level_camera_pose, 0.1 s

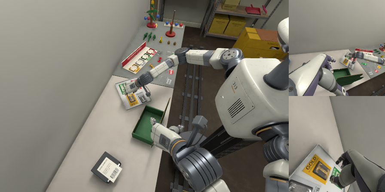R -92 831 625, -13 93 35, -93 0 -36, 25, tips 15 19 124, 15 75 125, 6 44 74, -10 40 66, -21 39 60. L 93 479 218, 29 69 66, 94 -10 -32, 72, tips 15 12 123, 15 -106 124, 6 -43 74, -10 -40 66, -22 -39 60. Base. Camera 909, 2 81 59, 100 -2 0
R477708406487593535407500464025t500500500i500500500m500500500r500500500l500500500 L523620304529569566594490468072t500500500i500500500m500500500r500500500l500500500 B500500500

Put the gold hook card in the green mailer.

R478709406485593534409500460034t500494500i500506500 L523620304529569566594490468071
